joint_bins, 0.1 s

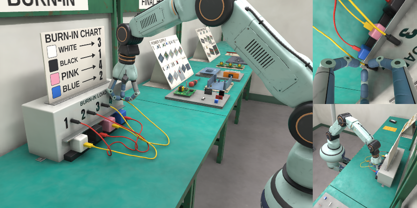R joints 37 33 72 10 58 -18, 498 -364 899, 14 -6 -99, 91 -39 15, 21, tips 0 -21 132, 15 8 133, -15 8 133. Torso joints 155. Base. Camera 351 603 1254, 1 -93 -36, -100 -2 3

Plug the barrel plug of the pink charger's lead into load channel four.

128 125 130 128 129 128 65 128 129 127 127 127 128 128 128 128 128 128 128 128
